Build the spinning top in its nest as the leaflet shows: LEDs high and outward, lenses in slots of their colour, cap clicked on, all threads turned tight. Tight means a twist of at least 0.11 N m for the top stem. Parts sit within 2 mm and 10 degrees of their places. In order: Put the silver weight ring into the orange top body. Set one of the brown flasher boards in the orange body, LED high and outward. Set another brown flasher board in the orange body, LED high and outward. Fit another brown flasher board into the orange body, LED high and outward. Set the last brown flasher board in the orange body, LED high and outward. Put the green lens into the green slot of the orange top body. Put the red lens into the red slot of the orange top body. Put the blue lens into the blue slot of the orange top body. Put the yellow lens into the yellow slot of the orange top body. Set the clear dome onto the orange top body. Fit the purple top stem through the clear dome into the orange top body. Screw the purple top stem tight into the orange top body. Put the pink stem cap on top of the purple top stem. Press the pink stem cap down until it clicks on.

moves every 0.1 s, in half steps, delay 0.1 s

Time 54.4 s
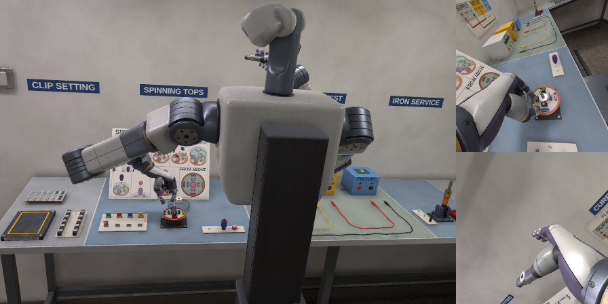C521 R526539622408488538539492592096t515488623i521606624m504606625r487607622l472604602e603618573 L454674579520596478416504445010t515471625i515436625m507456574r490460566l479461559e405609502

L437500474498402499500e460398422
L455500482500426497500
L471500488500450497500
L478502491501464498500
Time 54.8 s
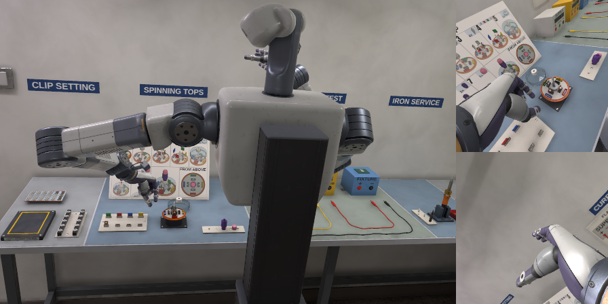C521 R526539622408488538539492592096t515488623i521606624m504606625r487607622l472604602e603618573 L442673574531595493467504406010t515471625i515436625m507456574r490460566l479461559e397591486

L478504491500468500500
L480502490498468499500
L482500490500468497500
L481502491500466497500e501496477
